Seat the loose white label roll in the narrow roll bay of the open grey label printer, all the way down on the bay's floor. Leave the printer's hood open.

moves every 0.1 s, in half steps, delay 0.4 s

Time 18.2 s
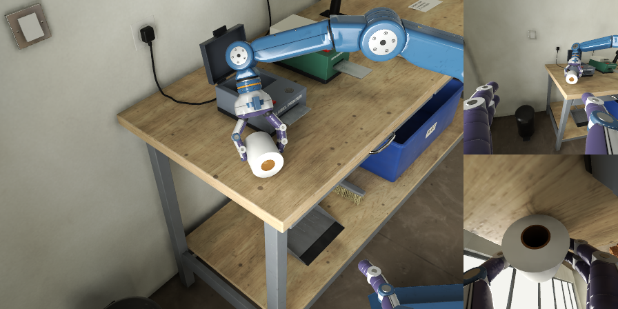C541 R508681460516582445596500528073t500450646i512540647m488540647e583617482 L526636330442518579581504558126t500575645i512426647m488426647e643606287

R525488502500498500500t500495500i500505500m500505500
R524478505500494504500t500484499i500521499m500520499
R521468507502484516500t500479500i500530500m500530500
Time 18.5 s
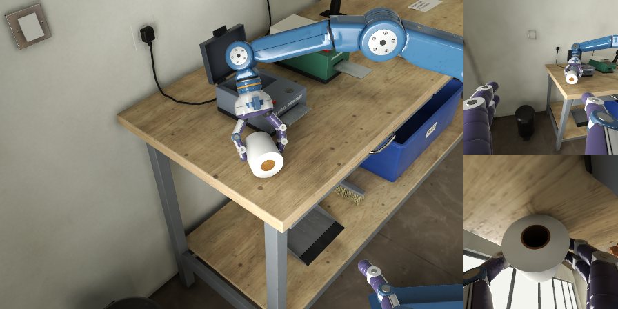C541 R508681460516582445596500528074t500449646i512541647m488540647e583617482 L526636330442518579581504558126t500575645i512426647m488426647e643606287

R521464507503476529500t500485500i500522500m500523500
R517460507505468541500i500514499m500515499
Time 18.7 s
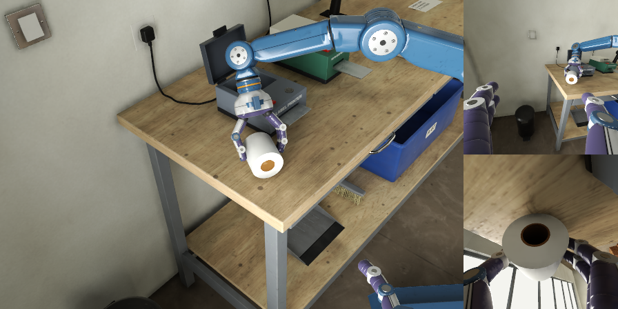C541 R508681460516582445596500528077t500447646i512542647m488541647e583617482 L526636330442518579581504558126t500575645i512426647m488426647e643606287

R516464504508464544500t500497499
R514470502513462547500t500498500
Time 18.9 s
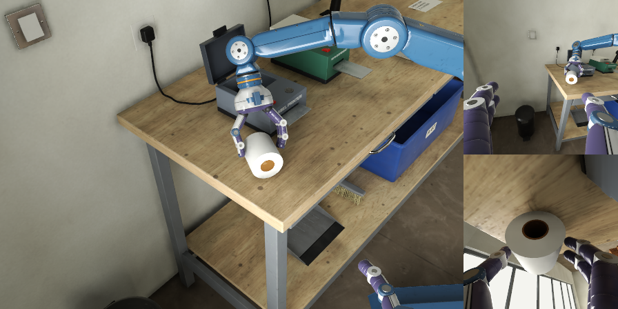C541 R508677461515582445595502530089t500442646i512548647m488548647e583615482 L526636330442518579581504558126t500575645i512426647m488426647e643606287

R513474499515462547500
R512476498515460547500
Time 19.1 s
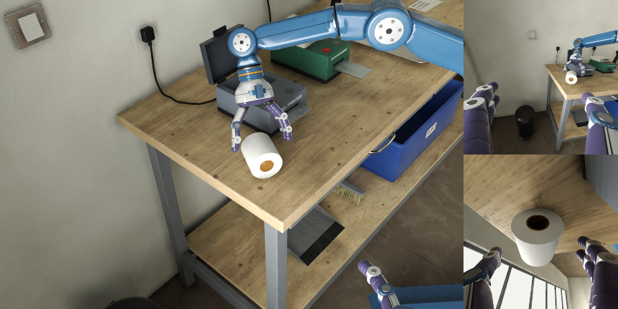C541 R509672462509585448590516541126t500427646i512570647m488570647e589605483 L526636330442518579581504558126t500575645i512426647m488426647e643606287

R512480498518462546500
R511482500520462545500
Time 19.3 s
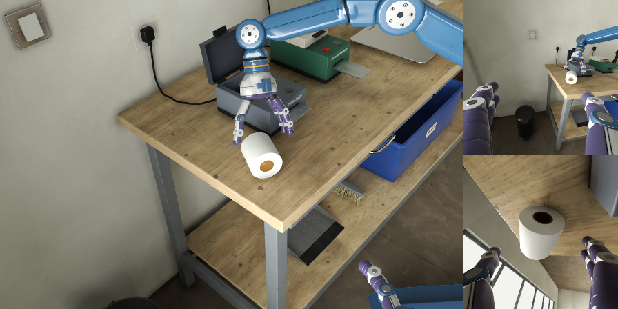C541 R509669462503587451583525550126t500427646i512574647m488574647e591601483 L526636330442518579581504558126t500575645i512426647m488426647e643606287

R512484498520462545500
R512488496523464544500
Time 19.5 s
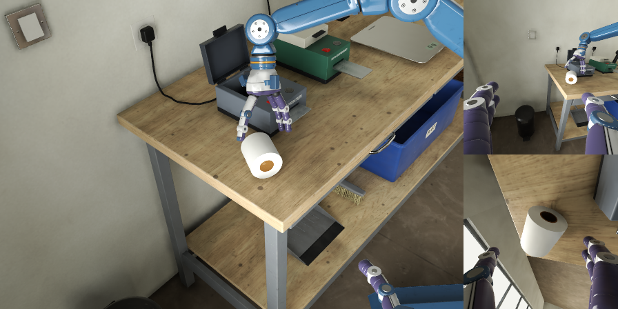C541 R510667462495589455569536563126t500425645i512574646m488574646e596594482 L526636330442518579581504558126t500575645i512426647m488426647e643606287

R512490496526464543500
R510490496529464540500
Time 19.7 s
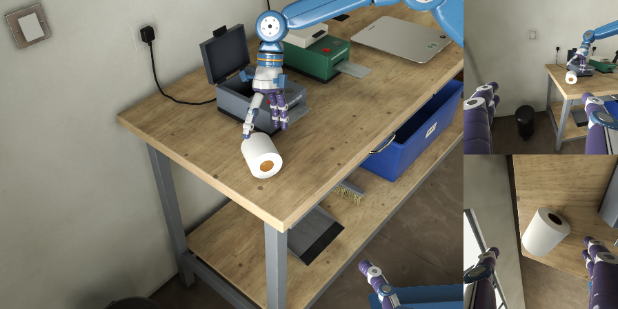C541 R510665462486590459553542574126t500425646i512574646m488574646e601588482 L526636330442518579581504558126t500575645i512426647m488426647e643606287

R510492496531462541500
R511494494533462540500
